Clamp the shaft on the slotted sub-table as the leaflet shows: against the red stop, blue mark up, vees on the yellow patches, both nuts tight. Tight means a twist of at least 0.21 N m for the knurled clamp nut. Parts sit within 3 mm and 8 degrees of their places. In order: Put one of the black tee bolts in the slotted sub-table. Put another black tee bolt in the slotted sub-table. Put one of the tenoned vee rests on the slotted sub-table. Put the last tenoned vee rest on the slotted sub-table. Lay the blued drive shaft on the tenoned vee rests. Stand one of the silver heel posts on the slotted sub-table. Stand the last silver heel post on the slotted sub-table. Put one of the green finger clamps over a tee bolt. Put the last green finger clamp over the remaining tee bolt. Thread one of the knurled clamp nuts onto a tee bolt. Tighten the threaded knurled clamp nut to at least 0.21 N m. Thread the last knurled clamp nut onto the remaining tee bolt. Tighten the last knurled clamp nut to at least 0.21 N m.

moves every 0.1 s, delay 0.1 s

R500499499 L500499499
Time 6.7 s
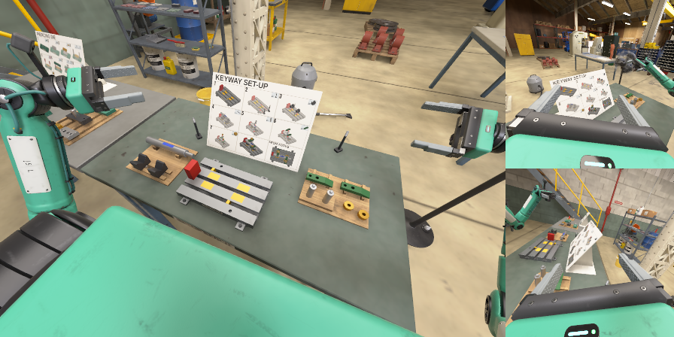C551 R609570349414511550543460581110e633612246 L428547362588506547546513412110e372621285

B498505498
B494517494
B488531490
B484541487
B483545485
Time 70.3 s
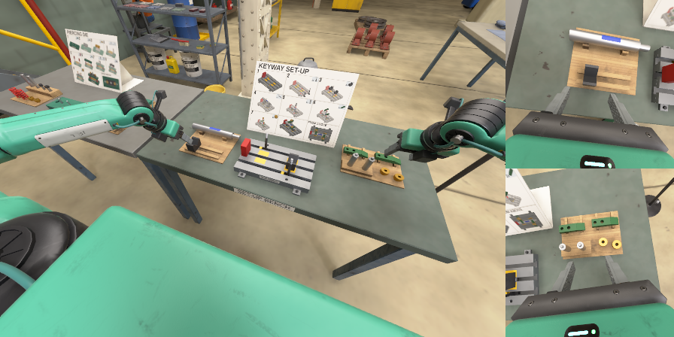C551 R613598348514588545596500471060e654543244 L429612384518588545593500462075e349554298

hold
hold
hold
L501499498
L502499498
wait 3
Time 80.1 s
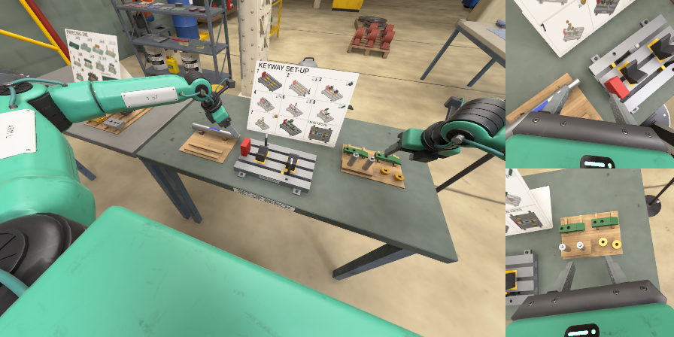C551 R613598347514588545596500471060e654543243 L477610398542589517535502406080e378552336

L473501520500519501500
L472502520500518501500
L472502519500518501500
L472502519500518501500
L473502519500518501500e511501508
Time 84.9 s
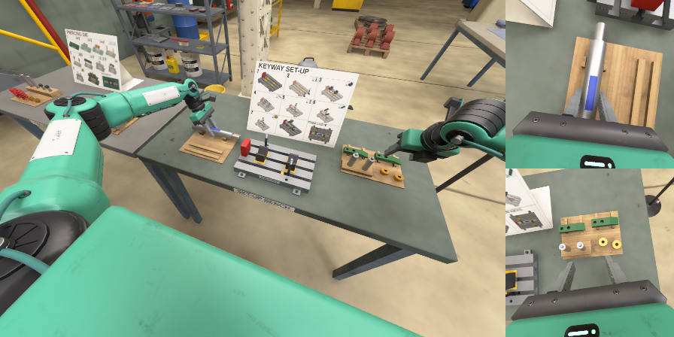C551 R613598347514588545596500471060e654543243 L453633418540591486464501407032e390564344

L500472499
L502458498
Re499501503 L506448494e498481500
L512448490e499479501
L522457485
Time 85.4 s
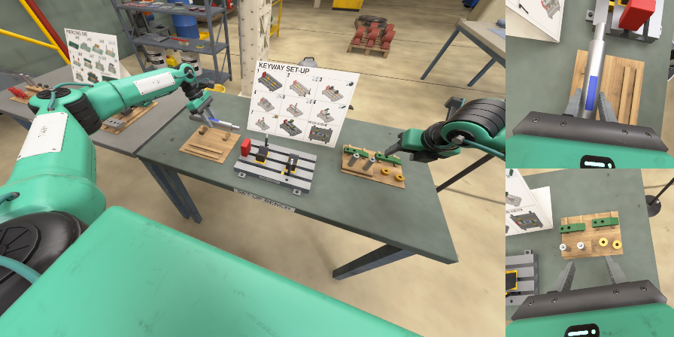C551 R613598347514588545596500471060e654543242 L456614416540591486464501407032e387556343

L531467479
L537474475
L539479473
L541483471
L541485471
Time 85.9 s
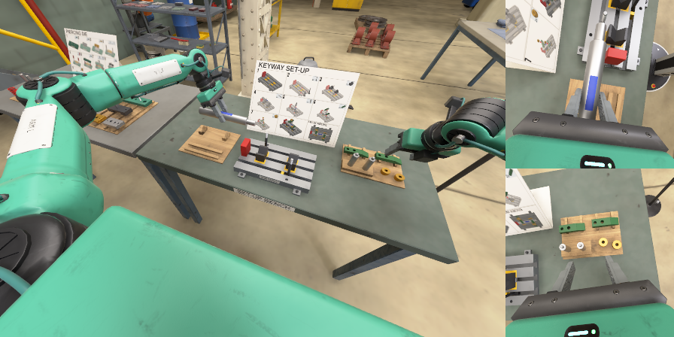C551 R613598347514588545596500471060e654543242 L473604404539591486464501407032e387552343

L541486471e515494509
L541486471e516492509
L541485471e518495510
L541486471e521495511
L539490472e522496511
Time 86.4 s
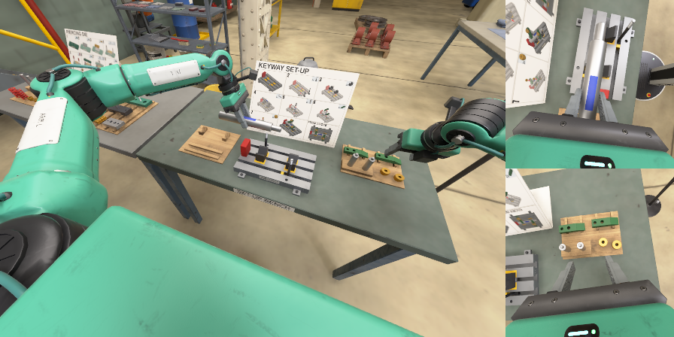C551 R613599347514588545596500471060e653543243 L498599388539591486464501407032e396549348

L537494472e522496510
L534501475e523499510
L529508479e521505509
L522514484e517506507
L516519486e515510506
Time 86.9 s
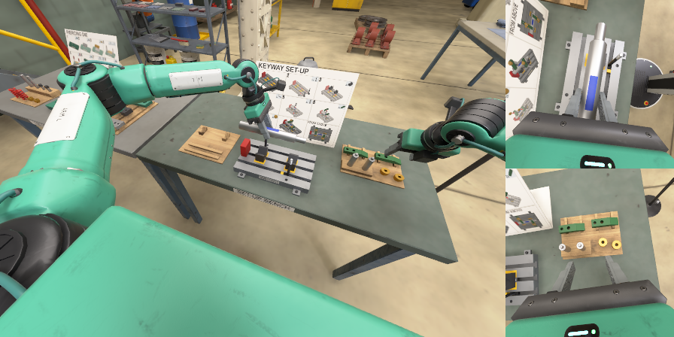C551 R613599347514588545596500471060e653543243 L516604376539591486464501407032e406550353

L513521489e514510505
L510521491e512511505
L507518493e509510503
L505512495e507508502
L502506496e506504502
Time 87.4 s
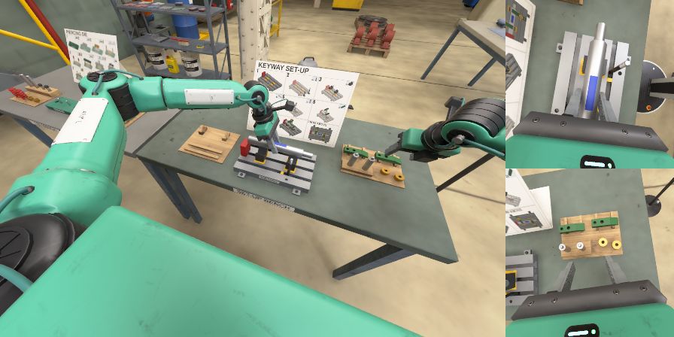C551 R613598347514588545596500471060e653543242 L522616372540591486464501407032e410554354

L500500498
hold
hold
hold
hold
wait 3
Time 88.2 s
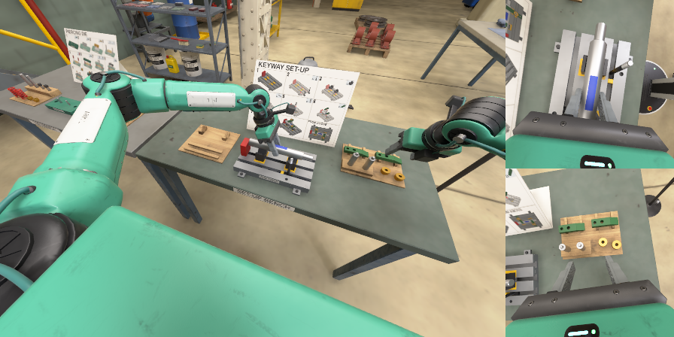C551 R613598347514588545596500471060e653543242 L522617372540591486464501407032e412554354

hold
L498495499
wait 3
L498501498
L496506498
L495506499500499499500
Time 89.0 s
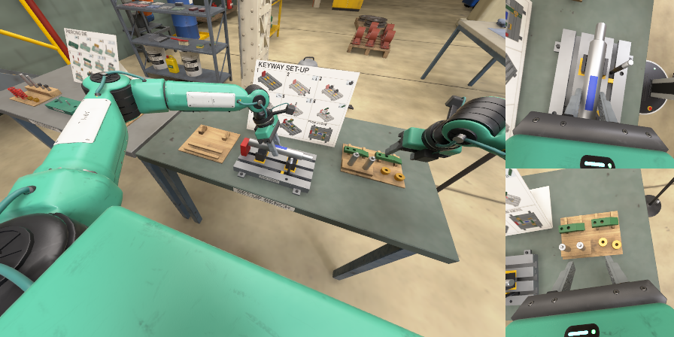C551 R613598347514588545596500471060e653543243 L522619372539591486464501407032e411556354

L495501500
L496500500
L498500499
hold
hold
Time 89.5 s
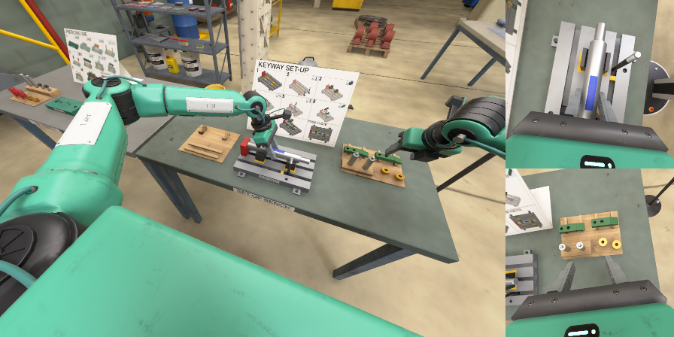C551 R613598347514588545596500471060e653543243 L521622372540590486465501406032e410557354

L498500499500500500523
hold
hold
hold
hold
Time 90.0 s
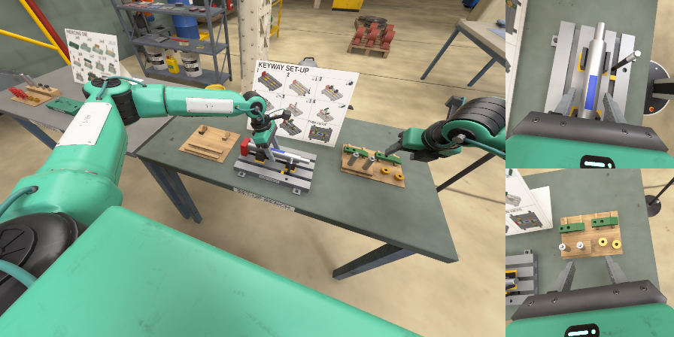C551 R613598347514588545596500471060e653543243 L521622372540590486465501407055e410557354

hold
hold
R495501502 L499494499
R490505505 L498487499
R484510511 L494479499500498500500
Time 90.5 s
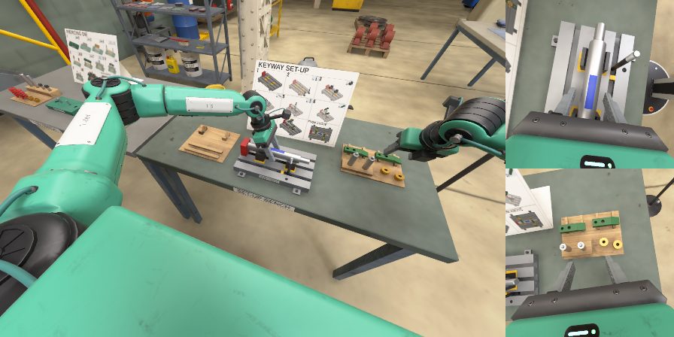C551 R611598348514588545596500471060e653543244 L520621372540590486464501407055e410557354

R478514515e490501528 L487474499500496500500
R473516517 L476474500500493500500
R472515517 L466476500500489500500
R476512515 L458479500500486500500
R481508512 L454480500500485500500
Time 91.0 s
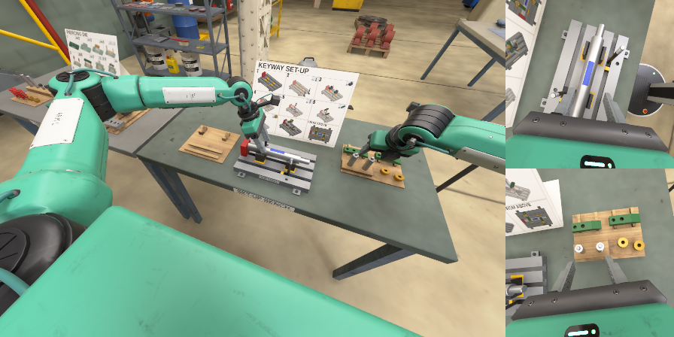C551 R598608358514588545596500471060e647546260 L506608372542590493481502402055e394551347

R488504507 L453481500500484500500e458492474
R494502503 L452481500499484500500e461491472
R498500500 L452481500499484500500
L453482500500484500500
L454483500500484501500
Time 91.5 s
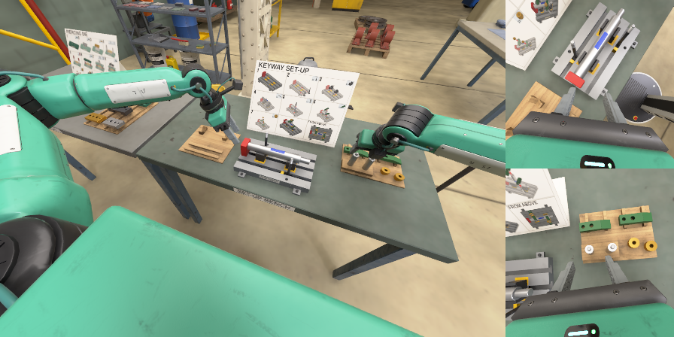C551 R595609360514588545596500471060e645547264 L482599373543590505509501400055e375548334

R500499499 L455485500500485501500
L459488500500487500500
L463491500500488500500
L470493500500490500500
L477496499500492501500
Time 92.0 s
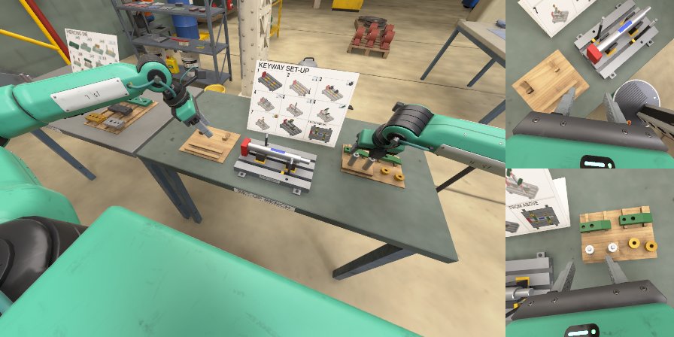C551 R595609360514588545596500471060e645547264 L458592374541590517536501407055e358550314

L485498499500495501500
L492499500500497500500
L497499499
hold
hold
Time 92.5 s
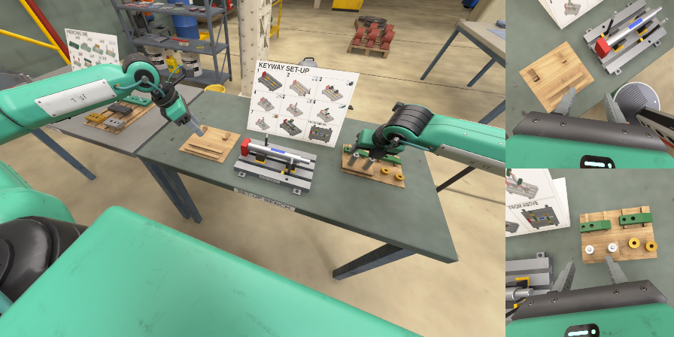C551 R595609360514588545596500471060e645547264 L453592374539590519541501409055e355551310

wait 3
L501499499
hold
L501499499
hold
hold
R502507503501500500478
R503515507
R504520508e495507509
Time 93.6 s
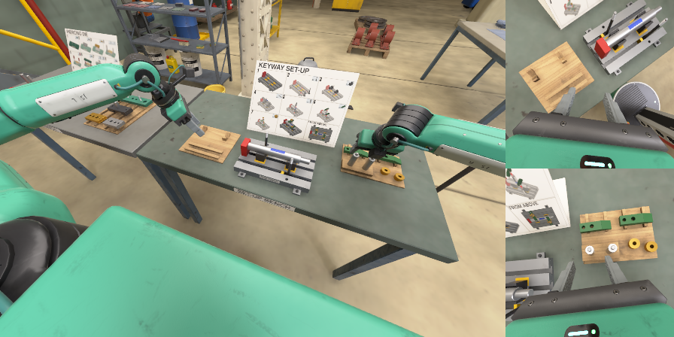C551 R595610361514588546596500471047e645548264 L453592374539590519541501409055e356551310

R504520509
R504519509
R503518508
R503516508
R503515507
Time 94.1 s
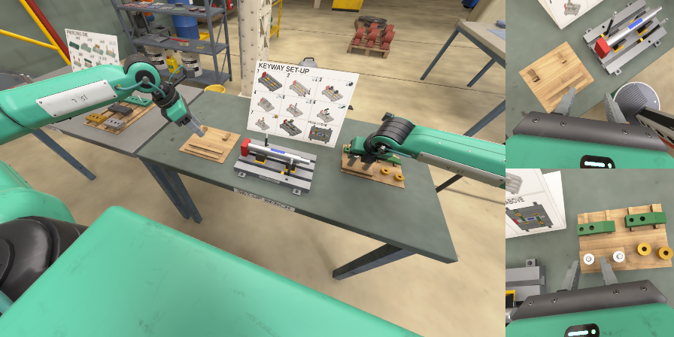C551 R597623367514588546596500471038e642554269 L453592374539590519541501409055e356551310

R503511505500500500500
R502507503
hold
hold
R500499499500500500462
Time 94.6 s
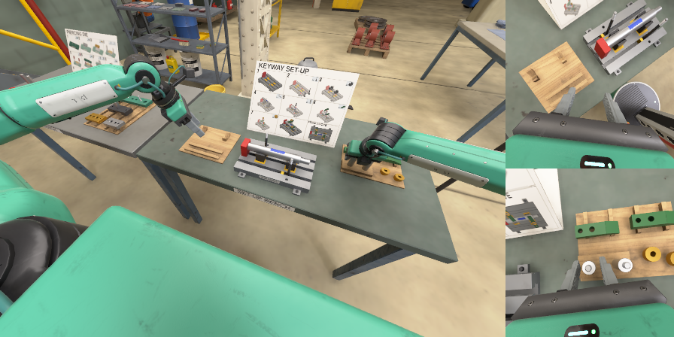C551 R598628370514588545596500471038e641556270 L453592374539590519541501409055e356551310

hold
hold
hold
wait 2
R499493499
R497487499
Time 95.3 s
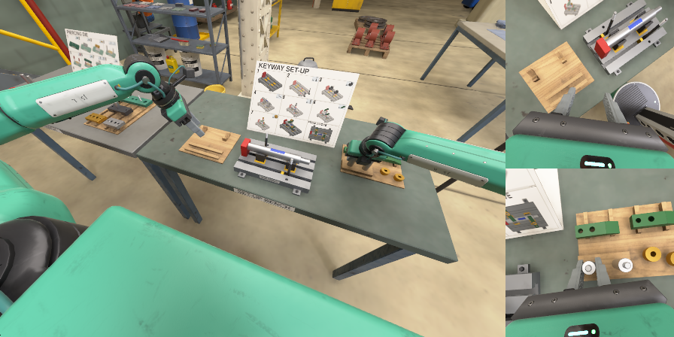C551 R598627370514588545596500471021e641556270 L453592374539590519541501409055e356551310

R488482503
R475481507e488491516
R464485510500501500500e482492524
R455488513500502500500e474497532
R450491515e470499534
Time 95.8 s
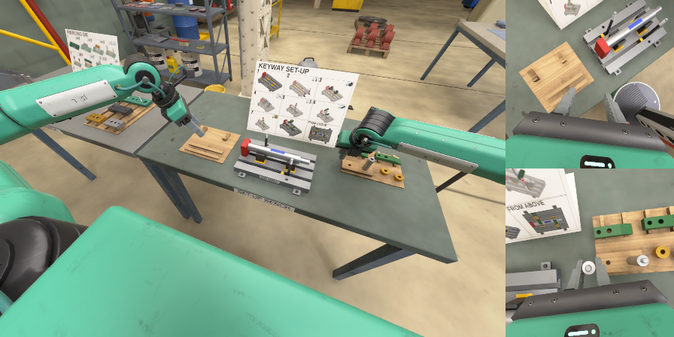C551 R585620374514588545595500470021e637553277 L453593374539590519541501409055e356551310

R450491515501501500500e466498534
R450491515501501500500e465497532 Le503502503
R450491514e464500530
R450489515501501501500e460498529 Le502496503
R451492514e459498527
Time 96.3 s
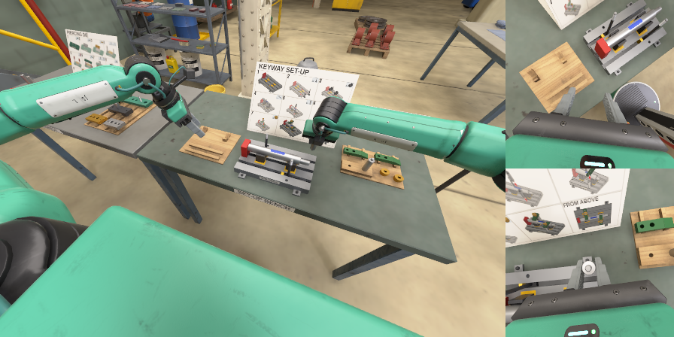C551 R557617383514588545595501468021e619552294 L453594374539590519541501409055e356551310

R451491515500501500500
R450490515500502500500
R451493514
R452495514501501500500
R459502511
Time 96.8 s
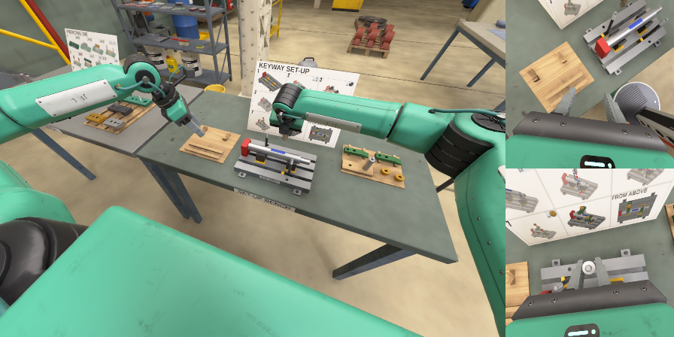C551 R529612392515589544594501465021e595550308 L453592373539590519541501409055e356550310

R466509509
R478515506501501500500
R489516503
R496512500
R499507498
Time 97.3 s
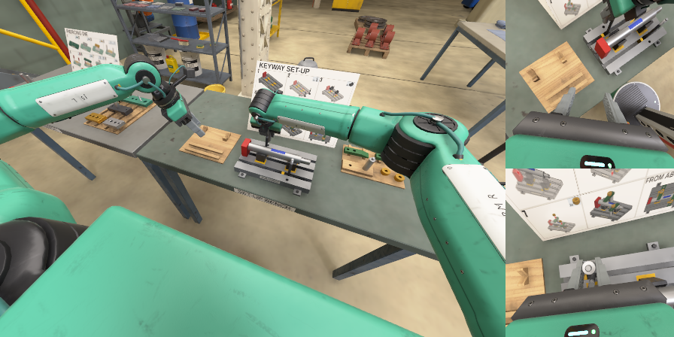C551 R516620396516588544593501464021e577556312 L454592373539590519541501409055e356550310

R501502498
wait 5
R501498499
hold
R501498498
hold
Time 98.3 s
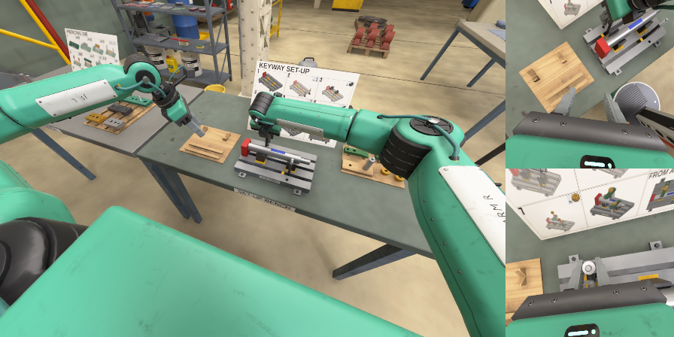C551 R516621396516588544593501464021e577556312 L454592373539590519541501409055e356550310

hold
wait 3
R500502498
R500506498
R501508498
R501507498
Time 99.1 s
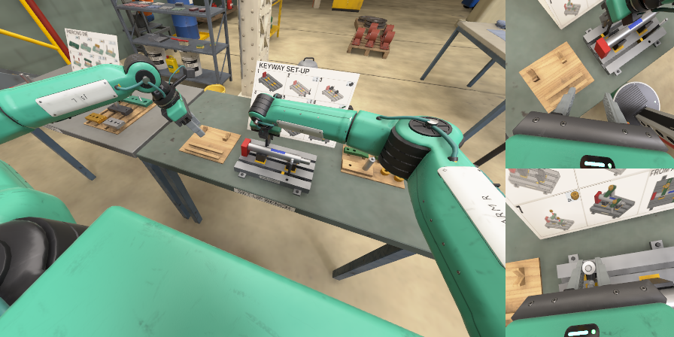C551 R516622396516588544593501464021e577557312 L454592373539590519541501409055e356550310

R501505498
R501504499
hold
hold
hold
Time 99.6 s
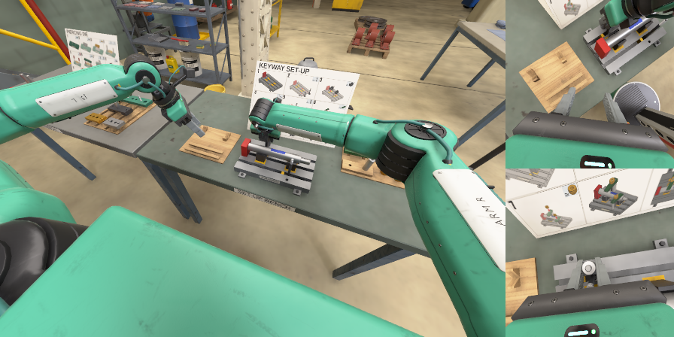C551 R516626396516588544593501464022e577559313 L454592373539590519541501409055e356550310

R500500498500500500516
hold
hold
hold
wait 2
R501493499
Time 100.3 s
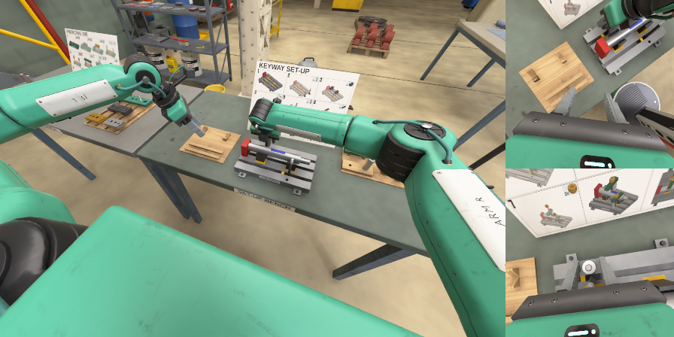C551 R516626396516588544593501464038e577559313 L454592373539590519541501409055e356550310

R501486499
R502476498
R504469497500500500522
R512469494
R521474489
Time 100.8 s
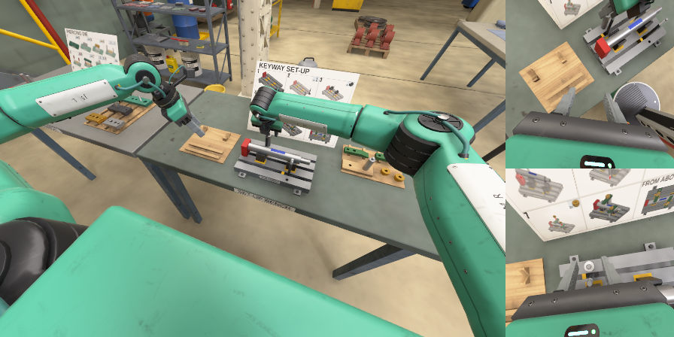C551 R518613395516588544593501464060e581552312 L454592373539590519541501409055e356550310

R534481485
R542490481
R547495479e544494483
R547498478e544495480
R548499477e544497477
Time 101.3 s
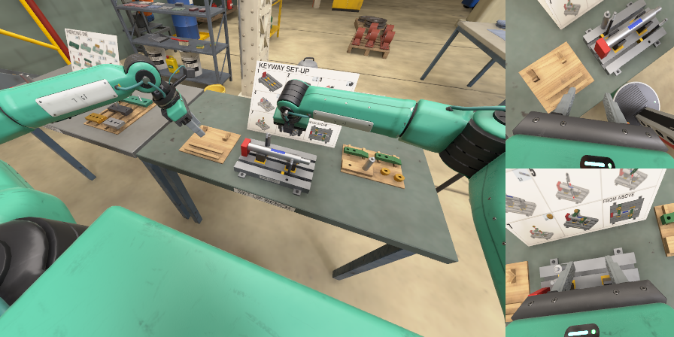C551 R540608385516588545593501464060e604547303 L453592374539590519541501409055e356550310

R548499478499499500500e542497475
R549499478
R548499478
R549500478
R548499478
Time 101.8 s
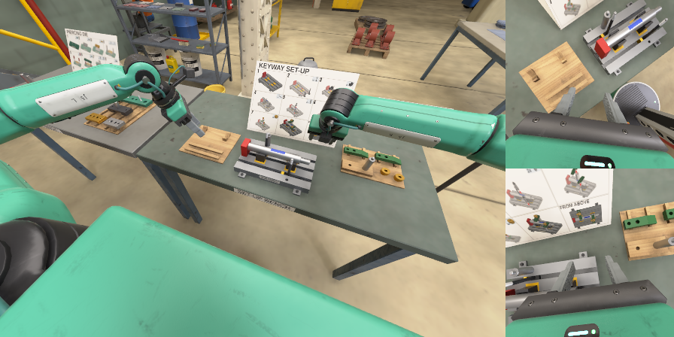C551 R564608375516588545594501465060e622546291 L453592374539590519541501409055e356550310

R548499478
R547499478e530500465
R546500478e527500465
R544500480e524499465
R540502482
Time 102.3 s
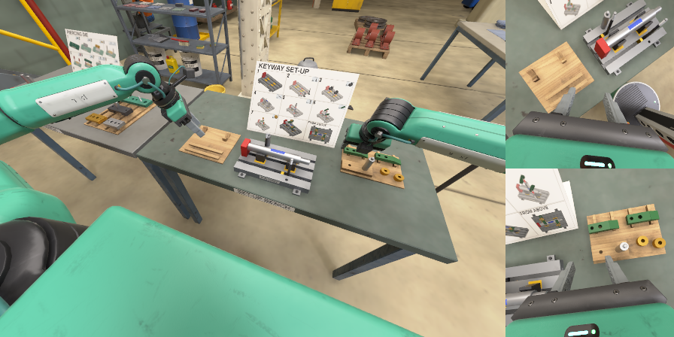C551 R592608362516588545594501465060e643546267 L453592374539590519541501409055e356550310

R536503483
R530503486
R522503489
R514502493
R508502496
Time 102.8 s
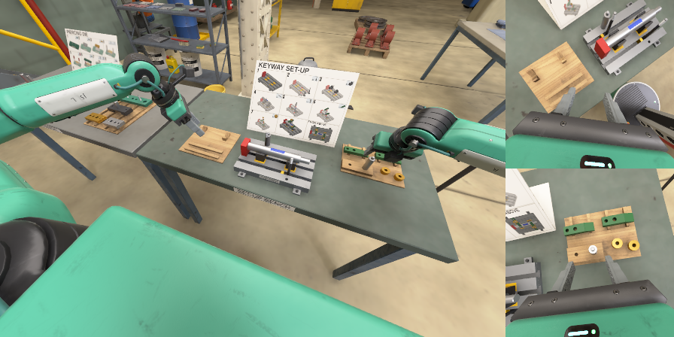C551 R606609356516588544594500465060e649547256 L453592374539590519541501409055e355550310

R504501497
hold
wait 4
R500499500
hold
hold
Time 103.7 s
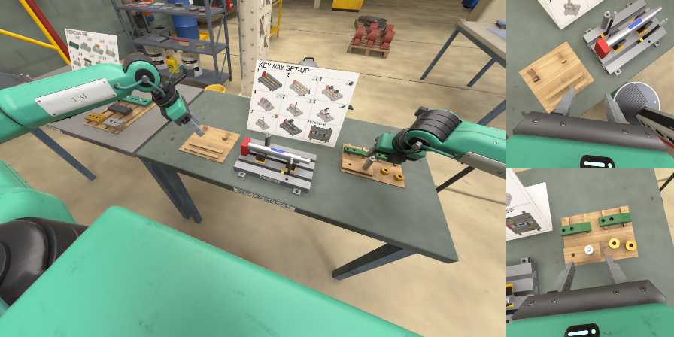C551 R608609356516588544594500465060e650548255 L453592374539590519541501409055e356550310

hold
R501507502500500501478
R502515506
R504519509e497506508
R504519510
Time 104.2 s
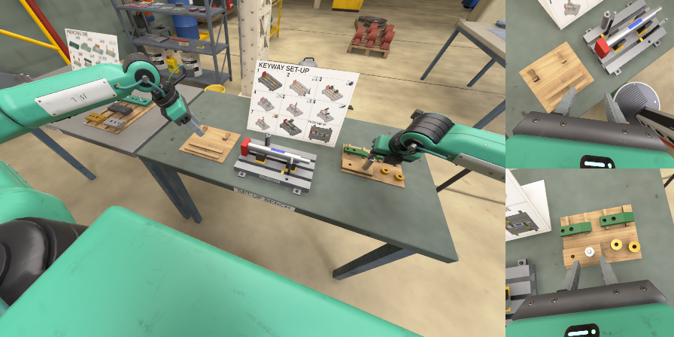C551 R609616359516588544594501465038e649551257 L453592374539590519541501409055e356550310

R503519509
R503518508
R504516507
R503515506
R502511505
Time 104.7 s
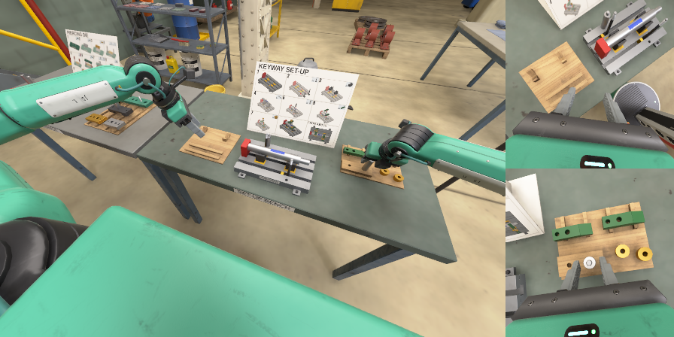C551 R610627363516588544594501465038e647556261 L453593374539590519541501409055e355551310

R502507503
hold
R500500499
R500499499500500500462
hold
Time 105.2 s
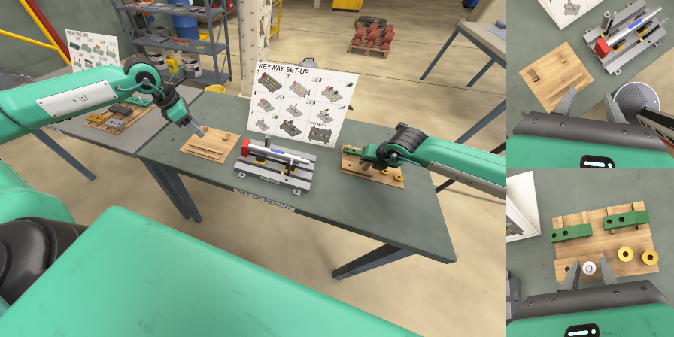C551 R611629365516588544594501465032e647557262 L453593374539590519541501409055e355551310

hold
hold
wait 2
R499493499 Le502505503
R497487498
R488481497
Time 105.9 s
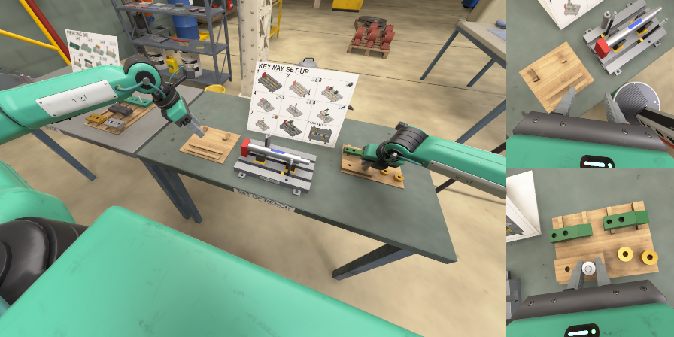C551 R611626364516588544594501465022e647556261 L453592374539590518541501409055e355551310

R476478495
R465480492
R456484490
R453486490e486493522
R451486490e485491523
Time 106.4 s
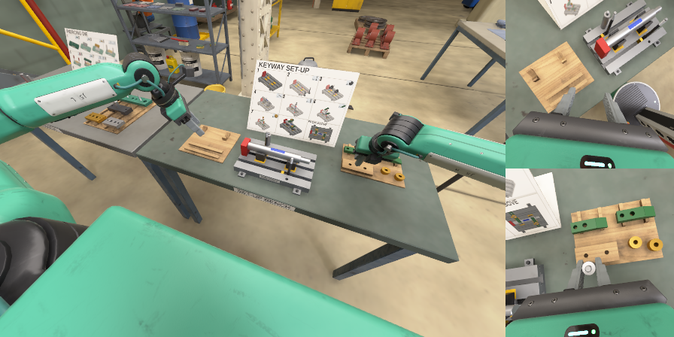C551 R596617362516588544594501465022e644553266 L453592374539590519541501409055e356550310

R451486490
R451485490
R451486489500501500500
R451487489
R451487490e472492529
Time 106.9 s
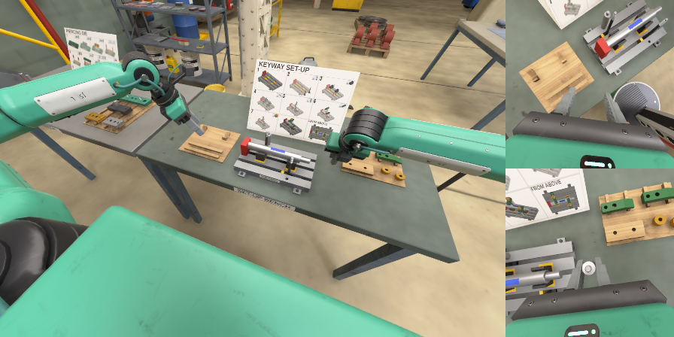C551 R568609357516588544593501464022e635548279 L453591374539590519541501409055e356550310

R451487489e472491527
R452490489e469494527
R454495490e468498526
R460503491e470504523
R468513492e475508518
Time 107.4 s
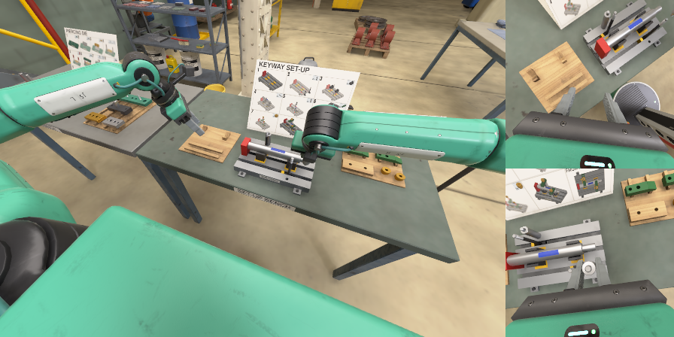C551 R542605352516588544593501464022e619545294 L453591374539590519541501409055e356550310

R480521495
R489526497
R495525497
R499519498
R500512498
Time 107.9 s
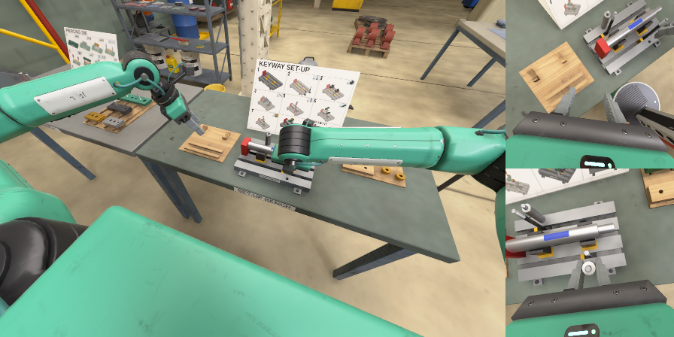C551 R531616350516589544593501464022e610552300 L453591374539590519541501409055e356550310

R500506498
hold
R501499499500501500500
hold
hold
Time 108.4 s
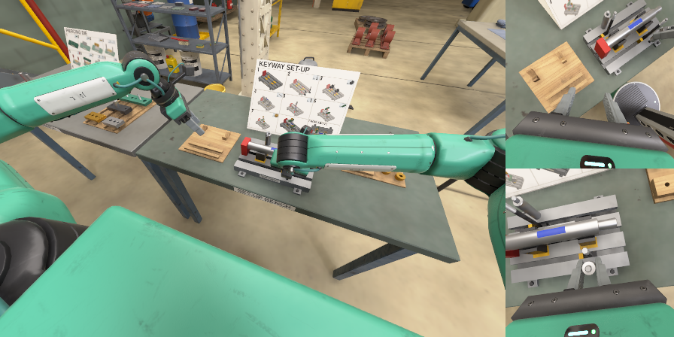C551 R531620350516589543593501463022e610554300 L453591374539590519541501409055e356550310

hold
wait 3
R500503498
R500506498
R500507499
R500506499
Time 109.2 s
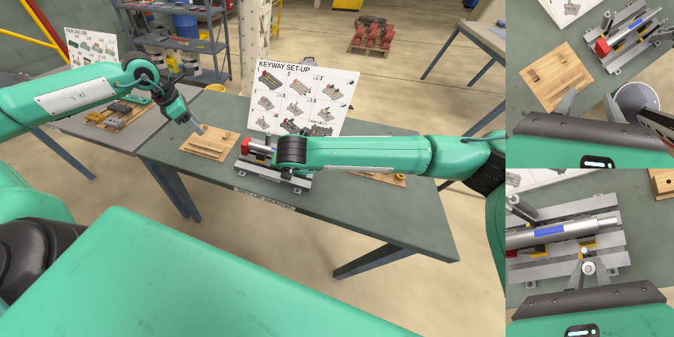C551 R531622349516589543593501463022e609556301 L453591374539590519541501409055e356550310

R500505498
R500504498
hold
hold
hold
R500502499499500500516
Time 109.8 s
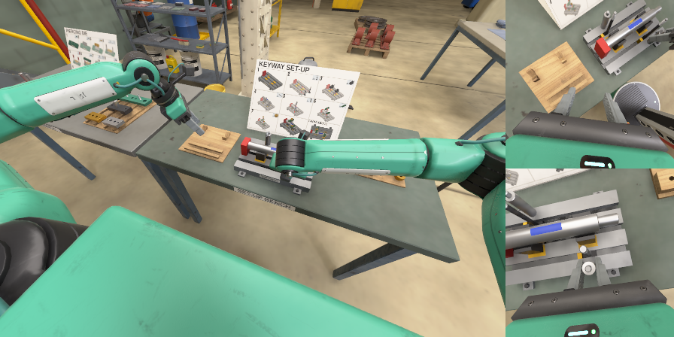C551 R531624350516588544593501463022e609557301 L453591374539590519541501409055e356550310

hold
hold
R501500499
hold
R501499498
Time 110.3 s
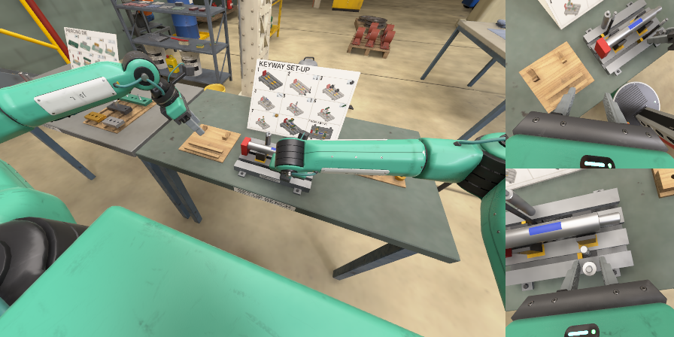C551 R531625350516589543593501463038e609557301 L453591374539590519541501409055e356550310

hold
hold
R501493499
R501485499501499500500
R500475499501496500500e505484498
R500467499500492500527e509477495
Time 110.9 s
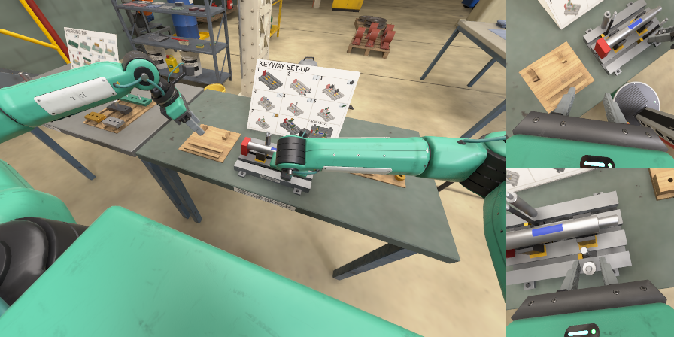C551 R531621349516589544594501465038e610553300 L453591374539590519541501409055e356550310

R505464501500487500500
R511465504500483500500
R521473509500481501500
R530483512500481501500
R536492514500482500500
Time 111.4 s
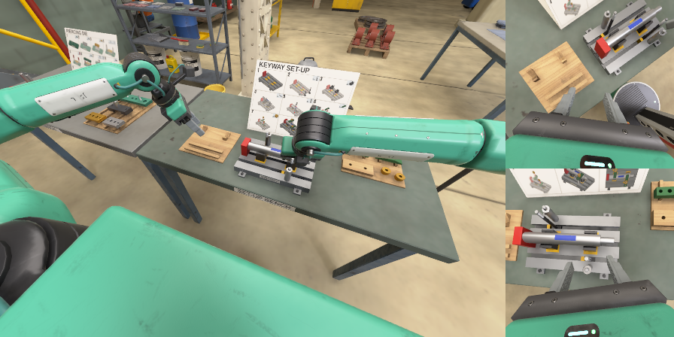C551 R537604353502588547600501493065e623545290 L453592374539590519541501409055e356550310

R539499515500481500500
R539504515500481500500
R539505514500481500500
R539506514501481500500e519505477
R539506514501481500500e516507480 Le502500503
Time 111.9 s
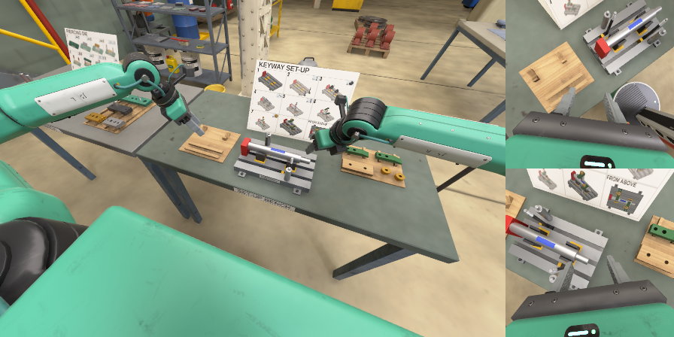C551 R558605362486588544596501529065e637548276 L453591374539590519541501409055e356551310

R539505515500481500500
R540506514500482500500
R540508514501481500500
R539506514501481500500
R539506514500481500500
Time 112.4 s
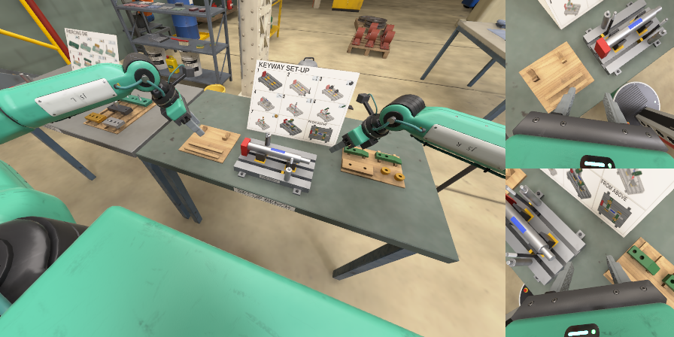C551 R580610370471588537579501561065e642555269 L453592374539590519541501409055e356551310

R539506513500481500500
R539506513501481500500
R538506513501482500500
R537507512501483499500
R534507512501484499500
